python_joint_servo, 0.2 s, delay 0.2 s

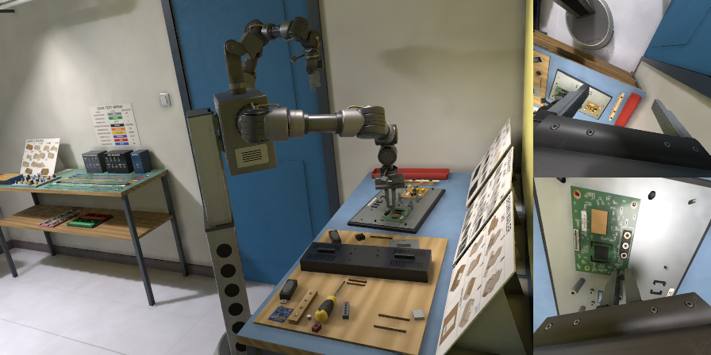R joints 84 12 -113 74 -65 2 85, 571 -140 46, 0 0 -100, -93 37 0, 11. L joints 157 31 -130 109 -76 51 128, 430 289 510, 0 0 -100, 44 90 0, 110. Torso joints 811. Base. Camera -96 -1688 738, 11 95 -30, 98 -16 -15
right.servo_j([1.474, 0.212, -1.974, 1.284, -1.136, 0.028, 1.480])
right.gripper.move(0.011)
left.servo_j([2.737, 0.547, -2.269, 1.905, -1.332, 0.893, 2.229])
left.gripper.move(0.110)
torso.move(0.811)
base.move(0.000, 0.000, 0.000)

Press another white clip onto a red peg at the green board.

right.servo_j([1.458, 0.205, -1.980, 1.260, -1.124, 0.025, 1.467])
right.gripper.move(0.000)
left.servo_j([2.734, 0.545, -2.270, 1.900, -1.331, 0.893, 2.226])
